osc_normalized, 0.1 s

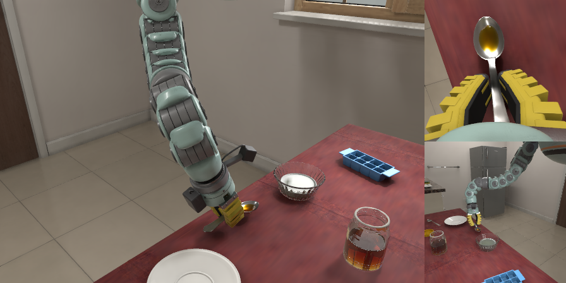R 357 326 35, -39 7 -92, 16 99 1, 10. Camera 791 715 482, -63 -63 -45, -70 71 -1

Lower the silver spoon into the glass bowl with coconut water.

[-0.052, 0.008, 0.077, 0.003, 0.006, -0.001, 0.78]
